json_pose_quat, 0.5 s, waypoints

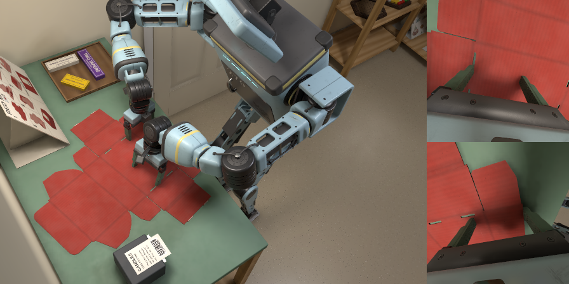R 434 -182 834, 2 1 -100, -98 -20 -2, 101. L 522 -8 837, 26 6 -96, 20 -98 0, 100. Base. Camera 934 649 2128, -43 -39 -81, -77 62 11
{"right": {"position": [0.434, -0.182, 0.834], "rotation": [0.010, -0.773, 0.634, -0.007], "gripper": 0.101}, "left": {"position": [0.522, -0.008, 0.837], "rotation": [0.016, -0.985, -0.102, -0.135], "gripper": 0.100}, "base": [0.000, 0.000, 0.000]}

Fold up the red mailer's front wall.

{"right": {"position": [0.441, -0.182, 0.835], "rotation": [-0.053, -0.771, 0.633, 0.044], "gripper": 0.097}, "left": {"position": [0.521, -0.008, 0.829], "rotation": [0.026, -0.987, -0.097, -0.128]}}
